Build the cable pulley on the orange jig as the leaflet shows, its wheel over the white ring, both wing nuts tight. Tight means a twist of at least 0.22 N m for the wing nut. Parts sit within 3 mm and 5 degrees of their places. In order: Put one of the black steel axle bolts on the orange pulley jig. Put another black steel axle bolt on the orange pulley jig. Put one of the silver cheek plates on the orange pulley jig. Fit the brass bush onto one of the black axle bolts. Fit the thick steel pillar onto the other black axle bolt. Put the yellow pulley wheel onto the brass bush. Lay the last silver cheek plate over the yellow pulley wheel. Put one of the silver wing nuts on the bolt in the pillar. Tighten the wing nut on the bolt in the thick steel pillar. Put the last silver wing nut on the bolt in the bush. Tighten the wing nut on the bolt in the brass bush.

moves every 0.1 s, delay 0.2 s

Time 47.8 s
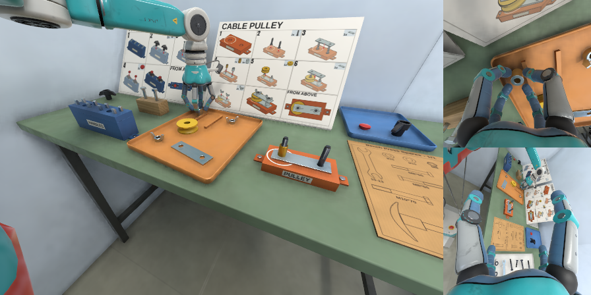C534 R582475238441540570576496565126t500427623i572500623m500572623r428500623e615496142 L482547381500600500600500491027t500520623i520500623m500480624r479500623e423483339 E535534

Lt500495500i495500500m500507499r505500500
Lt500500499i499500500m500501500r506500500
Lt500497498i496500498m500505497r504500498
Lt500493496i491500495m500510494r508500495
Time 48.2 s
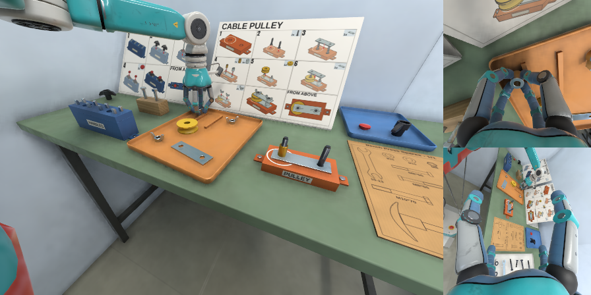C534 R582475238441540570576496565126t500427623i572500623m500572623r428500623e615496142 L482548380500600500600500492018t500516624i517500624m500484624r484500624e423484339 E535534

Lt500490496i487500493m500514493r511500493
L499497500t500492497i490500495m500511495r509500495
L500489500r509500496
L500479500i490500496m500511495
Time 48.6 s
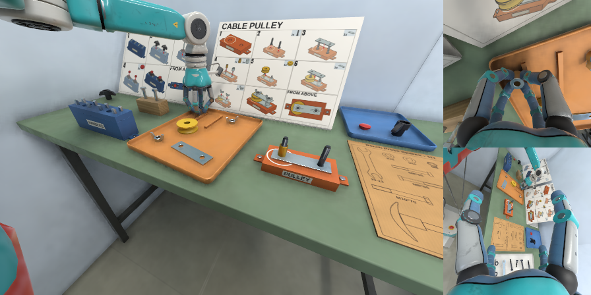C534 R582475238441540570576496565126t500427623i572500623m500572623r428500623e615496142 L482548380500600500600500492017t500516623i515500623m500485623r485500623e423484339 E535534

L500474500r510500496
L500472499i489500495m500512494r510500495
L500471499t500492496
L501472499
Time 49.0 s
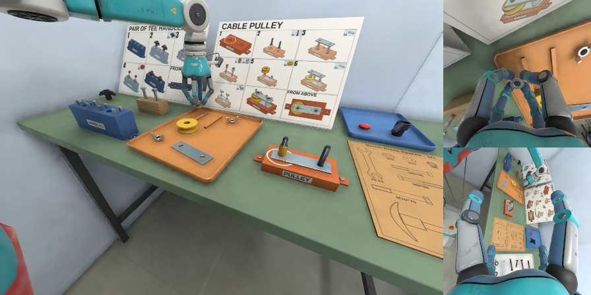C534 R582475238441540570576496565126t500427623i572500623m500572623r428500623e615496142 L482540381500600500600500491017t500516623i516500623m500485623r485500623e423481339 E535534

L505471495r511500495
L511471487i488500494m500513494
L521479476
L530490467t500491496r512500494
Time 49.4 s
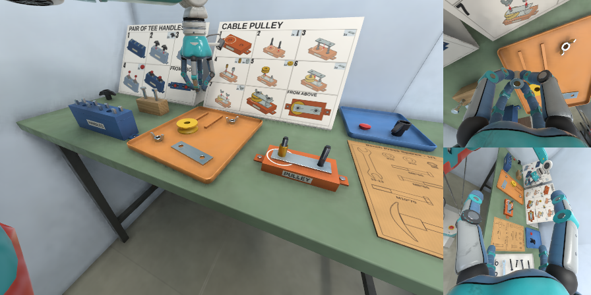C534 R582475238441540570576496565126t500427623i572500623m500572623r428500623e615496142 L483528379500600500600500492017t500515623i515500623m500485623r485500623e422476340 E535534

L534496462
L535498461i487500494
L535498460m500514493
L535498460r513500494
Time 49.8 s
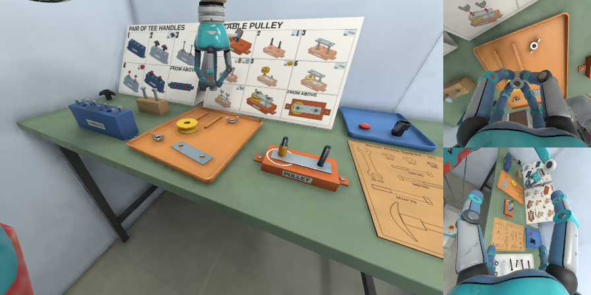C534 R582475238441540570576496565126t500427623i572500623m500572623r428500623e615496142 L496524365500600500600500491016t500515623i515500623m500485623r485500623e427474340 E535534

L535497461
L536497461
L535498461
L535498460
